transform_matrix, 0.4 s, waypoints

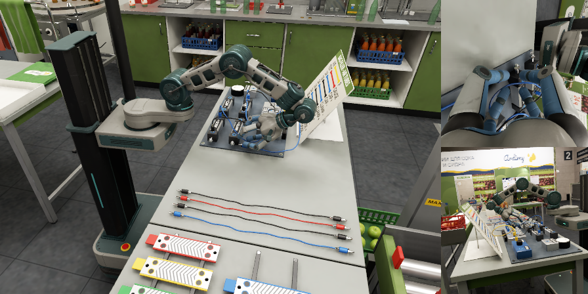R 498 -41 908, -77 17 -61, -28 78 56, 35, tips 0 -27 158, 27 0 157, 0 27 157, -27 0 157. Base. Camera 572 -1043 1584, -14 80 -59, 99 17 -1
matrix: -0.569 -0.276 -0.775 0.498 -0.604 0.779 0.167 -0.041 0.558 0.563 -0.610 0.908; gripper: 0.035; thumb: 0.000 -0.027 0.158; index: 0.027 0.000 0.157; middle: 0.000 0.027 0.157; ring: -0.027 0.000 0.157
base: 0.000 0.000 0.000

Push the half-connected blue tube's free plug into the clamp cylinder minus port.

matrix: -0.574 -0.280 -0.769 0.498 -0.603 0.780 0.166 -0.042 0.554 0.559 -0.617 0.884; gripper: 0.028; thumb: 0.000 -0.024 0.157; index: 0.023 0.000 0.157; middle: 0.000 0.023 0.157; ring: -0.024 0.000 0.157
